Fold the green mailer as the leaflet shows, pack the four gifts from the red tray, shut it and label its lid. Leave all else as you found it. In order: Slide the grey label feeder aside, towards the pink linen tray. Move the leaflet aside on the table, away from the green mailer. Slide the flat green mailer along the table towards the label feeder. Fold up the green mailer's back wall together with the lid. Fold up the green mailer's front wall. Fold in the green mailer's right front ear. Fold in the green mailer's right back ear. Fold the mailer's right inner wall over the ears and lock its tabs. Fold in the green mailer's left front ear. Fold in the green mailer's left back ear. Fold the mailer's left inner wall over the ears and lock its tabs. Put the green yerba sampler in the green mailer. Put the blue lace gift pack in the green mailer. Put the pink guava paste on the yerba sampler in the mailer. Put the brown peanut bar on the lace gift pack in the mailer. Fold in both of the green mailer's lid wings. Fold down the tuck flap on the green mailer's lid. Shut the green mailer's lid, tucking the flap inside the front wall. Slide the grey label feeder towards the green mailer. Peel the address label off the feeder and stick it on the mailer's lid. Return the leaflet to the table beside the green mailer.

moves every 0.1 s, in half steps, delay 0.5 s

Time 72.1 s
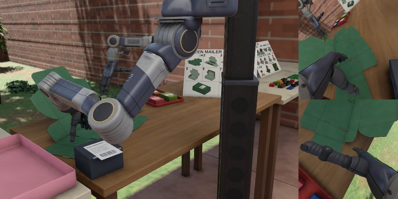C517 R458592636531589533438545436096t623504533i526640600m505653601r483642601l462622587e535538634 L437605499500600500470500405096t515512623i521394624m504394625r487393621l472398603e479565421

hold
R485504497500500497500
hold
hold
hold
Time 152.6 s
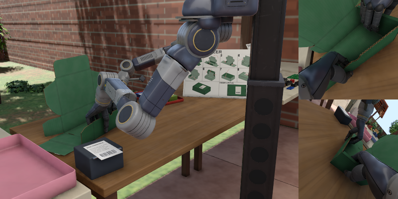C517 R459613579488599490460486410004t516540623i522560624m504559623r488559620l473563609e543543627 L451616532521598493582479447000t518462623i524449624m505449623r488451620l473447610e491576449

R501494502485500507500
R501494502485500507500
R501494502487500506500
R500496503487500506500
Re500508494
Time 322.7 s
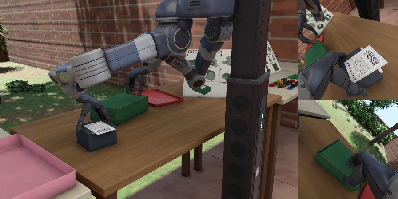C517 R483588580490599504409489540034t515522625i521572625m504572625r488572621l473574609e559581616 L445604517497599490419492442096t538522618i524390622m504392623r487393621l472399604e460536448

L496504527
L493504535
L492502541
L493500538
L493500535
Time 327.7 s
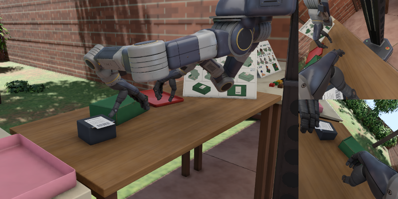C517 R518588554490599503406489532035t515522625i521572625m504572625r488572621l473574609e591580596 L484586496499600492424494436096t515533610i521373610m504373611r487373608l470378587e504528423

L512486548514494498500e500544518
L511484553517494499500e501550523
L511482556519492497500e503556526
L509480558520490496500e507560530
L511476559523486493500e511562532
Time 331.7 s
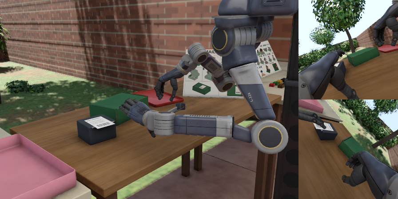C517 R518588554490599503406489532035t515522625i521572625m504572625r488572621l473574609e592580596 L491599510484570570558564449096t515533610i521373610m504373611r487373608l470378587e585585435

L474464475490496513500e478480471
L479466481492496512500e479482476
L483470486493498511500e483486480
L487474490495500510500e486490486
L489480493498500507500e489492491
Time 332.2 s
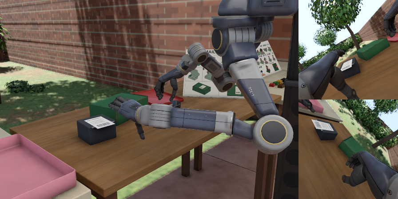C517 R518588554490599503406489532035t515522625i521572625m504572625r488572621l473574609e592580596 L481592494470577556554563443096t515533610i521373610m504373611r487373608l470378587e578576419

L495488497498498504500
L499494498
hold
L503498500
hold
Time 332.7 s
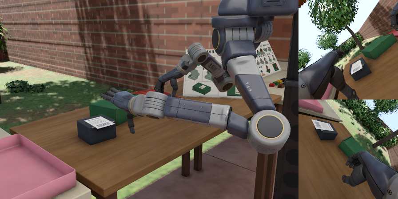C517 R518588554490599503406489532035t515522625i521572625m504572625r488572621l473574609e592580596 L475584489461577551548564440096t515533610i521373610m504373611r487373608l470378587e574572414

hold
R496492508t500506500i500495500m500495500r500495500l500495500 L500504503503500503500t500493506i500510508m500508507r500509507l501508508
R491486518 L500508506504502505500t500488508i500514510m500512509r500513509l501511510
R489480525t500506500i500495500m500495500r500495500l500495500 L498512507505502503500t500488508i500515510m500512509r500513509l501511510
R488478529t500505500i500494500m500495500r500495500l500495500 L496514508505500503500i500515508m500513508r500512508l501511508
R486478527t500505500i500495500m500495500r500495500l500495500 L498512507504500505500i500513506m500512506r500511505l500512507
R487480524t500505500i500494500m500495500r500495500l500495500 L498510507504500505500t500498501i500512504m500513504r500512504l500512507
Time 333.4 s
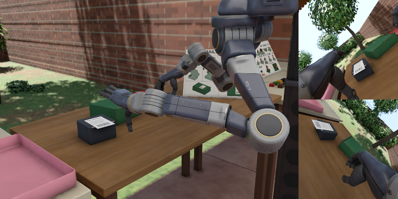C517 R518588554490599503406489532035t515522625i521572625m504572625r488572621l473574609e592580596 L474583489460577550548564440096t515533610i521373610m504373611r487373608l470378587e573572413

R491484521t500505500i500494500m500495500r500495500l500495500 L500510506505500503500t500496502i500510502m500512501r500512501l500507504
R494488515t500505500i500494500m500495500r500495500l500495500 L498508504t500492504i500511500m500512500r500513500
R498492510t500505500i500494500m500495500r500495500l500495500 L500502503501500502500t500491504i500511500m500512500r500512500l501506503
Rt500505500i500494500m500495500r500495500l500495500 Lt500489503i500511499m500512500r500512500l501510503
R501498502t500505500i500494500m500494500r500495500l500495500 L502500499t500490502i500512500m500512500r500513500l500510503
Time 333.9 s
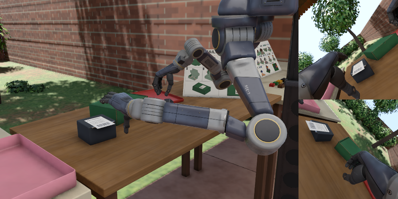C517 R515583560490599503406489532018t515530625i521563626m504564625r488564621l472566609e590578599 L472586491458573554545568443096t515520619i521394624m504391624r487391620l472396602e575577419

Rt500506500m500494500r500495500l500495500 Lt500491501i500512500m500512500r500512500l500510501
Rt500505498i500496498m500498499r500495500l500496500 Lt500486500i500512500m500512500r500512500l500513500
Rt501516494i499490496m501496498r500497500 L503498500t500487500i500505500m500511500r500506500l500512500
Rt502517493i499490496m501496498 Lt500488500i500505500m500505500r500505500l500505500
Rt501509497i500494498m500498499 Lt500488500i500503500m500504500r500504500l500503500
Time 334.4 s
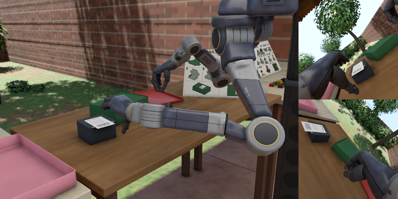C517 R513581563490599503406489532002t515538625i521554626m504556626r488556622l472558609e589576600 L472588492456571555544571444080t515508624i521413625m504412625r487412621l473410609e575579423

Rt501503499i500496498m500499500 Lt500488500
Rt501502499i500496499 L504498499t500499500i500501500m500501500
Ri500497499 Lt500492499i500506499m500503499
Lt500497500i500501500m499500500
Lt500492499i500502500m500502500
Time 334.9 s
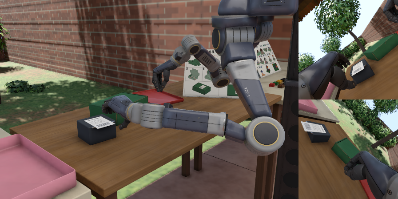C517 R513581564490599503406489532000t514544624i521552626m504551625r488551622l472553609e589576600 L472588492456571555544571444049t515490624i521426625m504427625r487425621l472424609e575579423

Rt500504499 Lt501484497i500506499m500503499
L497516505507500505500t500499500i500498500m500499500
L488544513519500516500
L478554524525500521500
Ri499497499 L470546536522500520500e478546595
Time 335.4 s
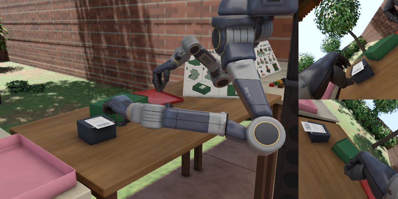C517 R513581564490599503406489532000t515542624i522552626m504551625r488551622l472553609e589576600 L472588492456571555544571444034t515480624i521431625m504430625r487428621l472426609e576579423

L471534537516500516500e470530573
L479520531511500509500e474518550
L484508521507500505500
L486504520503500503500
L486502520503500503500
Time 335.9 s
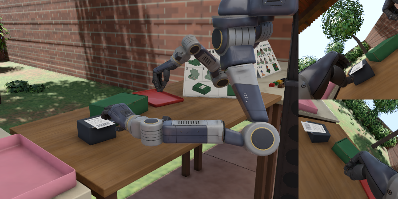C517 R513581564490599503406489532000t515543624i522552626m504551625r488551622l472553609e589576600 L468596496449557565536582455033t515477624i521429625m504429625r487428621l472426609e575590442

L486502520
L490500516501500502500
hold
L500498500
hold
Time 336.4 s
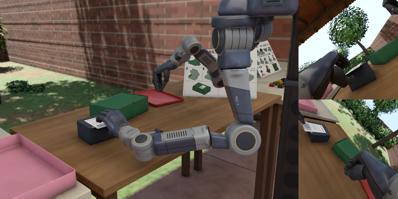C517 R513581564490599503406489532000t515543624i521552626m504551625r488551622l472553609e589576600 L461600504446548569529588462034t515478624i521429625m504429625r487428621l472426609e570593452

hold
R496498511500498500500 Lt500497500i500503500m500504500r500504500l500504500
R488498526500496500500 Lt500496500i500504500r500505500l500505500
R482496541500494497500 Lm500504500r500505500l500505500
R479496549500492497500e511484525 Lt500497500i500504500m500504500r500505500l500505500
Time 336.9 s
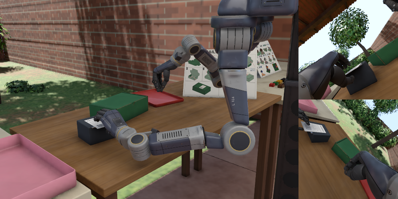C517 R513581564490599503406489532000t515543624i521552626m504551625r488551622l472553609e589576600 L459600506445547569529588463034t515478624i521429625m504429625r487428621l472426609e568593452

R474496556499490498500 Lt500497500i500504500m500504500r500505500l500505500
R472494563499488498500 Lt500497500i500504500m500504500r500505500l500505500
R470494564500488497500 Lt500497500i500504500m500504500r500505500l500505500
R470494564500488497500 Lt500497500i500504500m500504500r500505500l500505500
R470496564500488497500 Lt499496500i500504500m500504500r500505500l500505500
